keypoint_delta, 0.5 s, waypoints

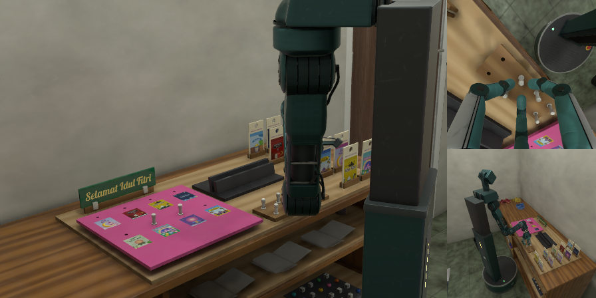R 212 596 1511, 0 100 0, -52 0 -85, 27, tips 0 -22 152, 19 11 152, -19 11 152. Base. Camera 676, -1 30 95, 100 4 0

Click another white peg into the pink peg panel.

R500524500491501485508501514t500509500i493496500m508496500
